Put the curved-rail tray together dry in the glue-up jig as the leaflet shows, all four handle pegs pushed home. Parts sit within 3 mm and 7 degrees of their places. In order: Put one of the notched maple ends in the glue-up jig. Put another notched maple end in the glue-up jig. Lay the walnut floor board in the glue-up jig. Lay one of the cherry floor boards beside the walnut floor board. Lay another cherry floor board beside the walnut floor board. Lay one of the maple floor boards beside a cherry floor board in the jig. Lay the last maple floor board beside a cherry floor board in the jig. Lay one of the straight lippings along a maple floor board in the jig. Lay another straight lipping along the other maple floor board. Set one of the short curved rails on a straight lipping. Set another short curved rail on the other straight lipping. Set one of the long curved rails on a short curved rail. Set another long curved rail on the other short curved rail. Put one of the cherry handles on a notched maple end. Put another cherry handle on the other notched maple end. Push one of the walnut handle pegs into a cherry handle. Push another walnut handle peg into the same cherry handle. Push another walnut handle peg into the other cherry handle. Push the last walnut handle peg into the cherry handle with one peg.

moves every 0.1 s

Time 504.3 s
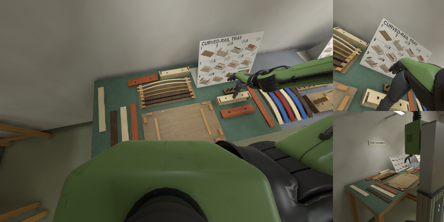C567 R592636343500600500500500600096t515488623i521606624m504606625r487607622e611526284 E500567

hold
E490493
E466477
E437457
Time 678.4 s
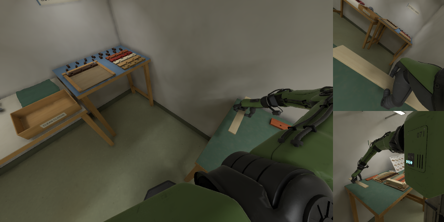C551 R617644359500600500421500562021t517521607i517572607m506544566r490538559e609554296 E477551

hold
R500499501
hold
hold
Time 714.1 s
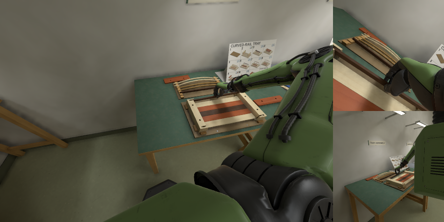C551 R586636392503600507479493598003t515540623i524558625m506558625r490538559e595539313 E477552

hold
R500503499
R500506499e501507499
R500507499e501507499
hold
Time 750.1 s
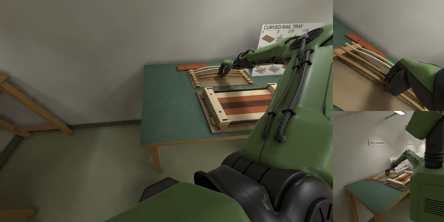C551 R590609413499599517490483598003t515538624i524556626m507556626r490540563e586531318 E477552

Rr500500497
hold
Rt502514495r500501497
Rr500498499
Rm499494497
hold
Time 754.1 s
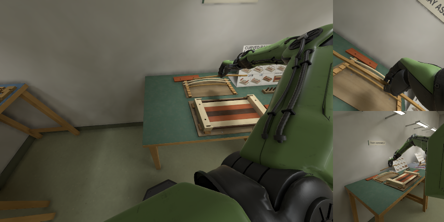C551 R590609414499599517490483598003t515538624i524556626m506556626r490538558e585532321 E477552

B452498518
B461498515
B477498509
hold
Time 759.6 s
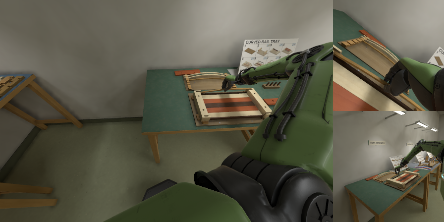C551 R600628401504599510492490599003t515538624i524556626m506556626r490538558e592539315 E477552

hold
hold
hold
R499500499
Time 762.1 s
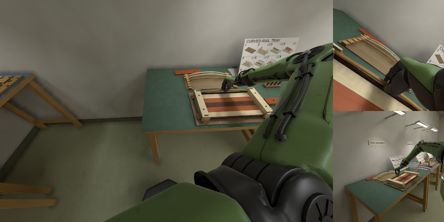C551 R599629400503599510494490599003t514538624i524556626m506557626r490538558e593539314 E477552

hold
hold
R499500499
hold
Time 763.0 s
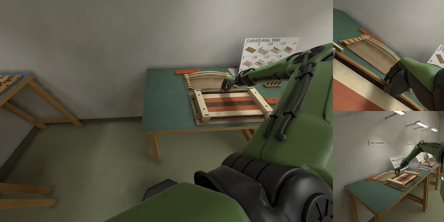C551 R599629400503599510494490599007t514536624i524558626m506558626r490538558e593539315 E477552

Rt500496500i500503500m500504500
Ri500504500m500503500r500500501
Rt501498500i500502499m500501499r500501504
Rr500501505
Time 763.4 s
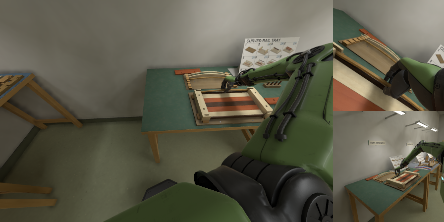C551 R599629400503599510494490599014t514533624i524562625m506562625r490538561e593539315 E477552

Rr500501505
Rr500501504
Ri500499500
Rm501500500r500501501
hold
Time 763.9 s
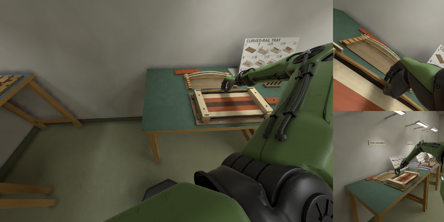C551 R599629400503599510494490599014t515532624i524561625m506562625r490540566e593539315 E477552

hold
R500498500e499497501
R500492500e499491501
R499485500e499485501
R499482499e500482500
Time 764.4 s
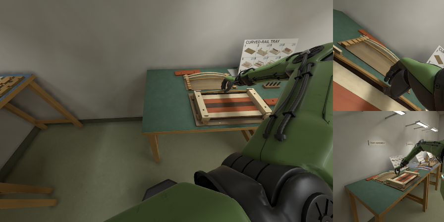C551 R599629401503599510494490599014t515532624i524561625m507562625r490540566e593539315 E477552

R499486499e500485500
R500493499e500492500
R500499500
hold
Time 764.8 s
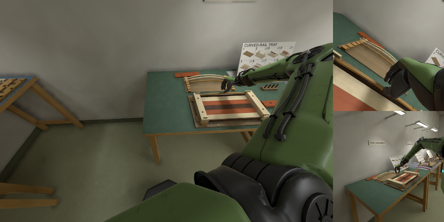C551 R599630400503599510494490599014t515532624i524561625m507562625r490540566e593539315 E477552

hold
hold
B501500501
B508500511
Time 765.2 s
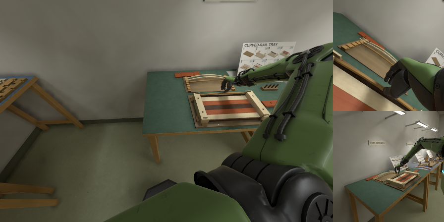C551 R599629400503599510494490599014t515532624i524561625m507562625r490540566e593539315 E477552

B520501529
R497501503 B531501546
R495502506 B537502554
R496501504 B537502553
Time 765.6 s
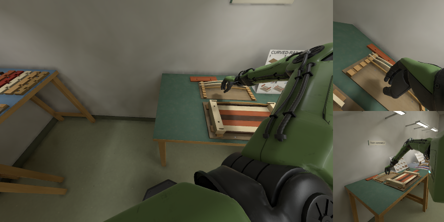C551 R599630400503599510494490599014t515532624i524561625m507562625r490540566e596539310 E477552

B529501542
B516500522
R504498495
R505498495
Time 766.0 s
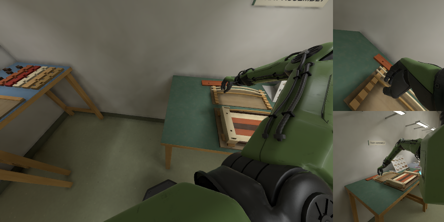C551 R599630400504599510494490599014t515532624i524561625m507562625r490540566e592539315 E477552

hold
R499500501
hold
hold
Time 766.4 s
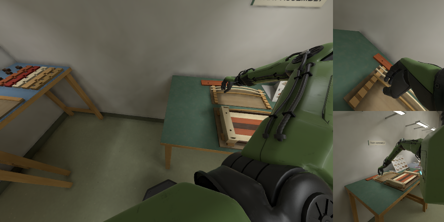C551 R599630400504599510494490599014t515532624i524561625m507562625r490540566e593539314 E477552

hold
R510489503504501500500
R520478508508502500500
R529470510511503500500
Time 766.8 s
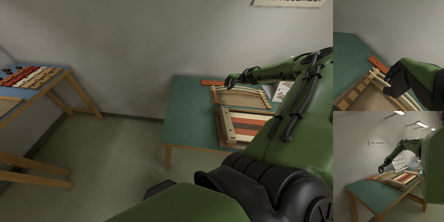C551 R605623403504598518496482598014t515532624i524561625m507562625r490540566e596539312 E477552

R535466508513504500500
R538466506514505501500
R540468504515506501500
R542472501515507501500
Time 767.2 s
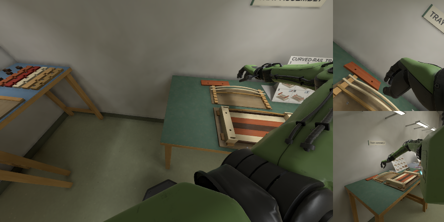C551 R619610406505593535503465594014t515532624i524561625m507562625r490540566e604543303 E477552

R542477498515507501500
R532485497511506501500
R520493497507504501500
R508497499504502500500
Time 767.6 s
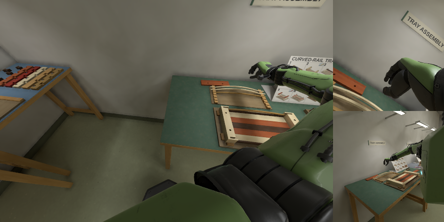C551 R634603406507586550512450586014t515532624i524561625m507562625r490540566e610551295 E477552

R502499500
hold
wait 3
R499503500e500503500
R499510500e500509500
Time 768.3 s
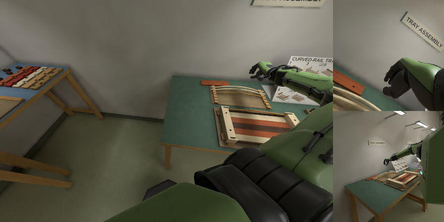C551 R634603406507586551512449585014t515532624i524561625m507562625r490540566e610552294 E477551

R500517500e500517500
R501522500e500522500
R500527500e501525499
R500527500e501525499
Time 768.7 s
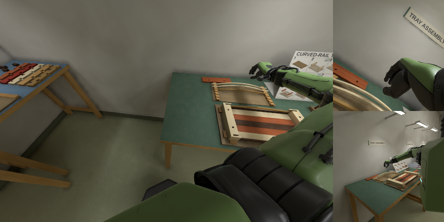C551 R634604406507586551512449585014t515532624i524561625m507562625r490540566e610552294 E477552

R500525501e500524499
R500522502e500522500
R500522502e500522500
R500522502e500521500
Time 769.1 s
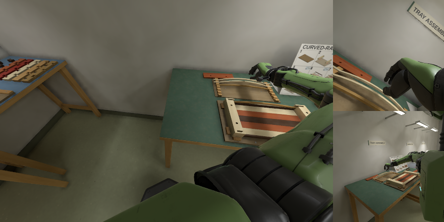C551 R634604406508586551512449585014t515532624i524561625m507562625r490540566e610553294 E477552

R500523501e500522500
R500523501e500522500
R500523501e500522500
R500519501e499519501
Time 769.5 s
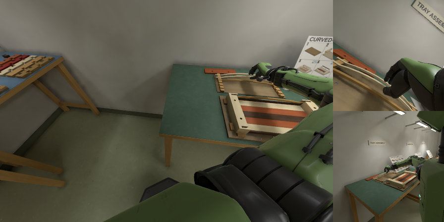C551 R634604406508586551512449585014t515532624i524561625m507562625r490540566e610552294 E477552

R500512501e499513502
Re499506502
hold
hold
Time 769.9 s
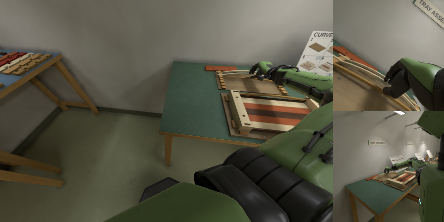C551 R634603406507586551512449585014t515532624i524561625m507562625r490540566e610552294 E477552

hold
R500501500
hold
hold
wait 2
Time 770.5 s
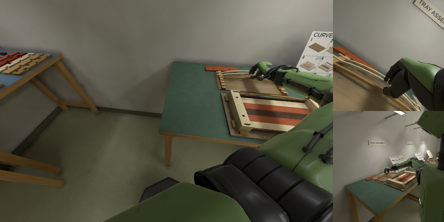C551 R634603406507586551512449585014t515532624i524561625m507562625r490540566e610552294 E477552

R501501499
hold
R500500500
hold
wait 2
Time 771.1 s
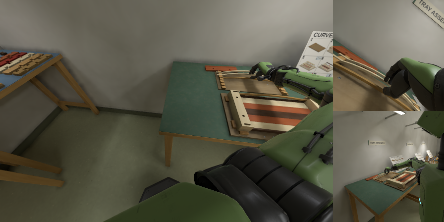C551 R635603406507586551512449585014t515532624i524561625m507562625r490540566e610552294 E477552

R500505500e500505501
R500512500e500512501
R500516500e500516501
R500513500e500513501
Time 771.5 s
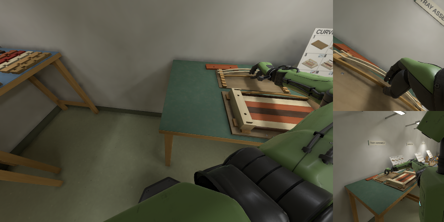C551 R635603406507586551512449585014t515532624i524561625m507562625r490540566e610553294 E477552

R500506500e500507501
hold
hold
hold
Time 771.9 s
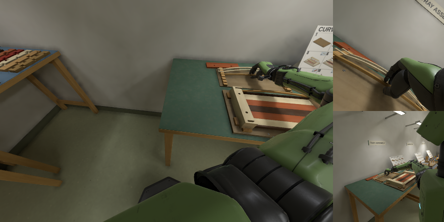C551 R635603406507586551512449585014t515532624i524561625m507562625r490540566e610552294 E477552

hold
R499501499499499501500
R499501498499497502500
R499500498499497502500
R499500498499498501500
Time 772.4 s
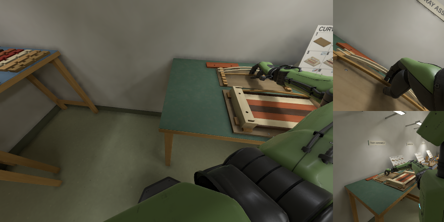C551 R634603405504587550510450586014t515532624i524561625m507562625r490540566e610552295 E477552

R500499499500499500500
R500499499
hold
hold
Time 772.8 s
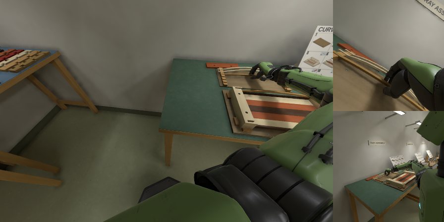C551 R634603405503587550509450586014t515532624i524561625m507562625r490540566e610552294 E477552

Rt500505500i500495500m500495500
hold
Ri500495500m500495500
Rt500504500i499500500m500495500
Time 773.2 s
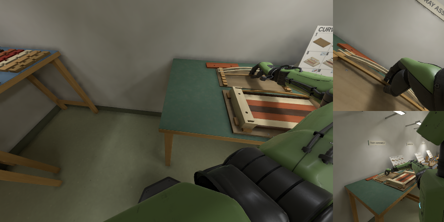C551 R634603405503587550509450586006t515536625i524557626m507557626r490540566e610552294 E477552

Rt500503499i499498499m499499499
Rt501508497i499495498m499497498r500500498
Rt501513495i499492497m499494496r500500497
Rt501513495r500500497
Rm500493497r500500497
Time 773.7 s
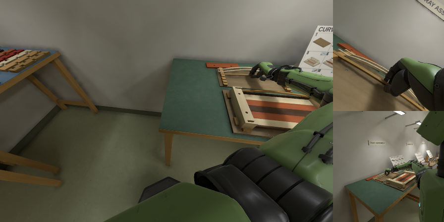C551 R634603405503587550509450586003t515538624i524557625m506556625r490540563e610552294 E477552

Rr500500497
Rr500500497
Rm499494497r500501497
hold
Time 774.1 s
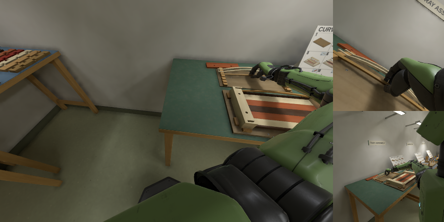C551 R634603405503587550509450586003t515538624i524557625m506556625r490541559e610552294 E477552

Rr500498499
hold
hold
Rr500499501
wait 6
R500498499
R500494499
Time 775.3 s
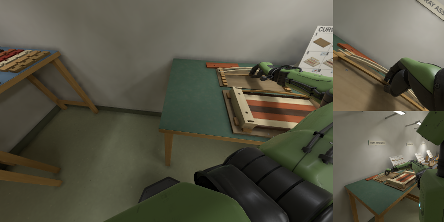C551 R634604405503587550509450586003t515538624i524556625m506556625r490538559e610552294 E477552

R499487500e500488500
R499480500e500481501
R499475500e499476501
R500471499e499474502
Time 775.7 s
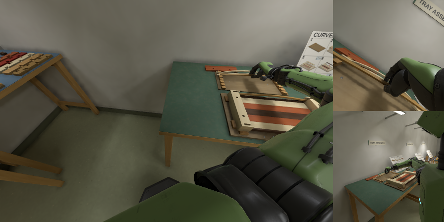C551 R634603405503587550509450586003t515538624i524556625m506556625r490538559e610550294 E477552

R500473499e499475501
R499475499500500500500e500476501
R498476498e500477501
R499477498e500478500
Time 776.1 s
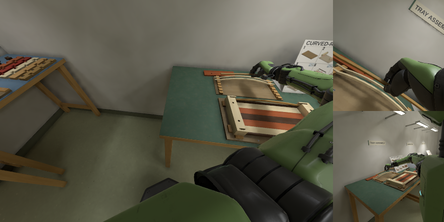C551 R634602405503587550509450586003t515538624i524556625m506556625r490538559e610551295 E477552

R499477498e500478500
R499476499e500477500
R499475499e500477501
R499477498e500477500
